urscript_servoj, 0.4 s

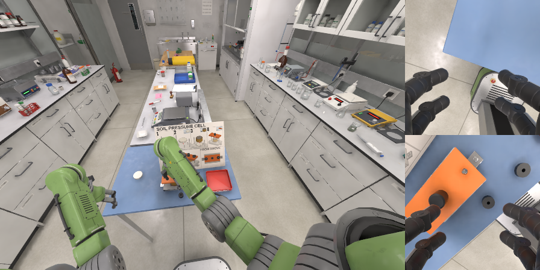R joints -35 11 51 52 118 150 -72, 481 87 125, -1 0 -100, -71 -71 1, 71, tips 19 -44 146, 18 43 147, -18 41 147, -18 -41 147. L joints 33 -25 78 59 121 147 -163, 400 408 108, 0 0 -100, 33 -94 0, 56, tips 18 37 147, 18 -36 146, -18 -36 146, -18 36 146. Torso joints 767. Base. Camera 115 -8 770, 73 -9 -68, -12 -99 0
servoj([-0.6152, 0.1877, 0.8836, 0.9068, 2.0642, 2.6194, -1.2509]) # right
rq_move(111) # right
set_thumb([0.019, -0.044, 0.146]) # right
set_index([0.018, 0.043, 0.147]) # right
set_middle([-0.018, 0.041, 0.147]) # right
set_ring([-0.018, -0.041, 0.147]) # right
servoj([0.5831, -0.4388, 1.3695, 1.0249, 2.1085, 2.5640, -2.8531]) # left
rq_move(141) # left
set_thumb([0.018, 0.037, 0.147]) # left
set_index([0.018, -0.036, 0.146]) # left
set_middle([-0.018, -0.036, 0.146]) # left
set_ring([-0.018, 0.036, 0.146]) # left
set_torso([0.767])
set_base([0.000, 0.000, 0.0000])

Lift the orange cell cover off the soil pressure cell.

servoj([-0.5908, 0.4977, 0.4270, 0.9795, 2.2021, 2.4441, -0.3891]) # right
rq_move(104) # right
set_thumb([0.019, -0.045, 0.146]) # right
set_index([0.018, 0.046, 0.147]) # right
set_middle([-0.018, 0.044, 0.146]) # right
set_ring([-0.018, -0.044, 0.146]) # right
servoj([0.5838, -0.4437, 1.3735, 1.0268, 2.1074, 2.5660, -2.8553]) # left
rq_move(140) # left
set_thumb([0.018, 0.036, 0.146]) # left
set_base([0.000, 0.000, -0.0001])
